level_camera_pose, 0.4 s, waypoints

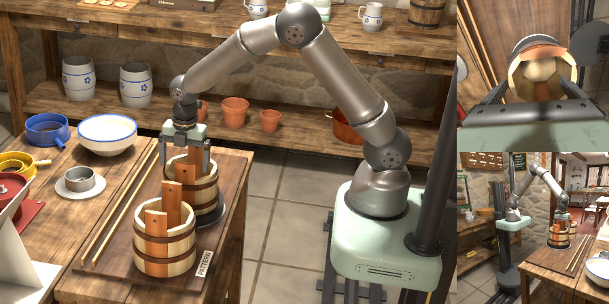R -84 881 1438, 0 100 0, 97 0 -25, 110. Base. Camera 1042, 2 50 86, 100 -4 0
R479720609500600500597500475110 B500500500

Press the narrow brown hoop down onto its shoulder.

R479724609500600500597500475110
